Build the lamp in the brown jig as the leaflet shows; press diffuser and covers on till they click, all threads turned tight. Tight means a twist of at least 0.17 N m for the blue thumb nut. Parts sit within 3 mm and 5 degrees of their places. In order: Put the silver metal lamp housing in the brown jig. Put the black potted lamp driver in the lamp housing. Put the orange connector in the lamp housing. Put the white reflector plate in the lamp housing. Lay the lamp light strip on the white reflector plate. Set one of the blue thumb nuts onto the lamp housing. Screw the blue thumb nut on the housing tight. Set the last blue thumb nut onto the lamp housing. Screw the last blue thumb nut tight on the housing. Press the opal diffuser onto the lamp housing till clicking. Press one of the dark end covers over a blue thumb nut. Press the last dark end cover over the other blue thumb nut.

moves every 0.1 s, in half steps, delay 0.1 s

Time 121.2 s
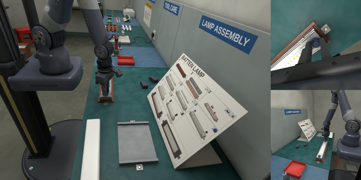C534 R473623409500600500463500407023e453483416

R500498498500622500500
R500498498500620498500
R500498498500620498500
R500498498500618500500
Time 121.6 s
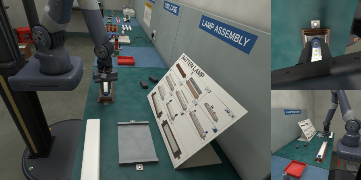C534 R473623410500600500404500471023e453483416

R500498498500620500500
R500498498500620498500
R500498498500620498500
R500498500500616500500
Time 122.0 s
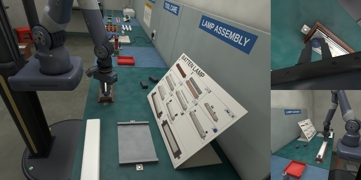C534 R473623409500600500418500557024e453483416

R500498500500602500500
R500500500500582500500
R500500500500550498500
hold
